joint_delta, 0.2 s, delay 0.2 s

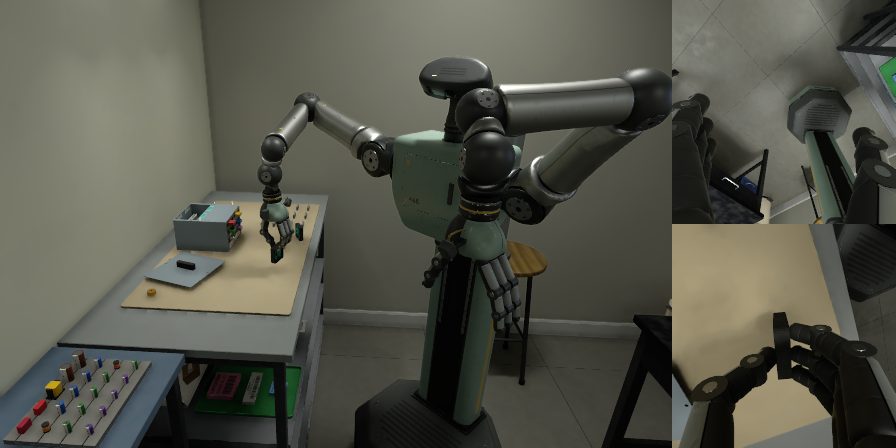R joints -2 110 -8 128 -69 14 14, 347 -430 103, -3 7 -100, -42 90 7, 9, tips 0 -15 145, 23 13 146, 0 12 147, -23 12 147. L joints -24 142 34 100 -79 45 -139, 495 341 330, 0 0 -100, 0 -100 0, 126, tips 0 76 145, 23 -74 147, 0 -74 147, -23 -74 147. Torso joints 693. Base. Camera 1075 659 718, -62 -68 -39, -75 67 2

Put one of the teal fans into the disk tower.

R485501513496501501501491t500510496i500496499m500493498r500494498 L494503498493502501496500 B531509501
